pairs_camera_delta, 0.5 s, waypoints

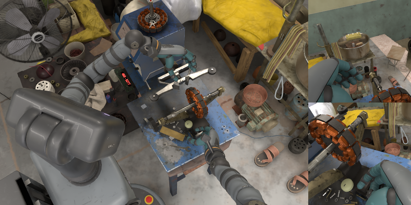R 155 124 1058, -60 -5 80, 67 -58 47, 22, tips 15 21 124, 15 74 125, 6 43 74, -10 40 66, -21 39 59. L 108 -106 980, 40 74 55, -86 51 -6, 58, tips 15 -11 125, 21 -85 126, 4 -84 125, -12 -84 122, -27 -85 109. Camera 1747, -7 -49 -87

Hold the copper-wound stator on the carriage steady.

R: position x=-9 y=-28 z=+46 rotation rx=+9.6 ry=+8.8 rz=+6.9 grip=+2 thumb thumb_x=+0 thumb_y=+0 thumb_z=+0 index index_x=-1 index_y=-1 index_z=+0 middle middle_x=+0 middle_y=+0 middle_z=+1 ring ring_x=+0 ring_y=+0 ring_z=+0 little little_x=+0 little_y=+0 little_z=+0 | L: position x=+8 y=+9 z=+19 grip=-2 thumb thumb_x=-1 thumb_y=+0 thumb_z=+0 index index_x=+0 index_y=+2 index_z=+0 middle middle_x=+0 middle_y=+2 middle_z=+0 ring ring_x=+0 ring_y=+1 ring_z=+0 little little_x=+0 little_y=+0 little_z=+0
